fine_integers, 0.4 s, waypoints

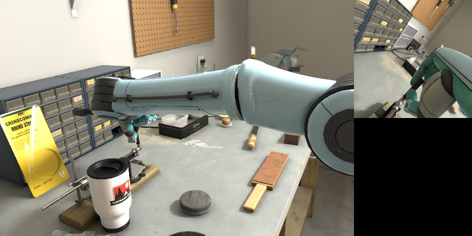R 1005 443 128, 37 -14 -92, 85 -33 40, 2, tips 21 39 129, 22 66 131, 8 53 77, -12 50 69, -26 49 62. Camera 209 499 441, 92 -21 -33, -24 -97 -6
100500,44340,12780,23000,15710,3313,241,2071,3920,12857,2179,6617,13113,790,5265,7738,-1172,5029,6916,-2580,4944,6228

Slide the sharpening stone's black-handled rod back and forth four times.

100485,44354,12806,22994,15706,3318,1334,2067,3245,12835,2067,7560,13008,791,5273,8052,-1167,4881,7269,-2579,4795,6529
